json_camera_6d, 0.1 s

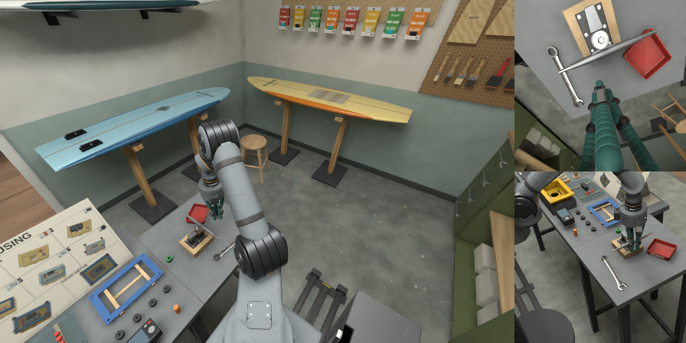R -175 193 942, -1 78 62, -96 -17 21, 16. Base. Camera 853, 0 -78 -63
{"arm": {"position": [-0.175, 0.193, 0.942], "rotation": [-0.273, 0.598, -0.754, -0.962, -0.175, 0.209], "gripper": 0.016}, "base": [0.000, 0.000, 0.000]}

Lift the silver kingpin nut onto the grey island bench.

{"arm": {"position": [-0.162, 0.221, 0.976], "rotation": [-0.355, 0.587, -0.727, -0.935, -0.229, 0.272], "gripper": 0.009}, "base": [0.000, 0.000, 0.000]}
